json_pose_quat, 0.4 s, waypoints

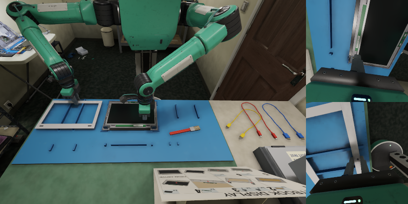R 378 -454 37, -1 0 -100, -100 9 1, 20. L 572 -69 88, 1 1 -100, -100 10 -1, 0. Base. Camera 989 -106 640, -68 12 -72, 13 99 5
{"right": {"position": [0.378, -0.454, 0.037], "rotation": [0.002, 0.673, -0.740, -0.004], "gripper": 0.020}, "left": {"position": [0.572, -0.069, 0.088], "rotation": [0.004, -0.671, 0.741, 0.000], "gripper": 0.000}, "base": [0.000, 0.000, 0.000]}

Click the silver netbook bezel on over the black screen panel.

{"right": {"position": [0.378, -0.452, 0.052], "gripper": 0.000}}
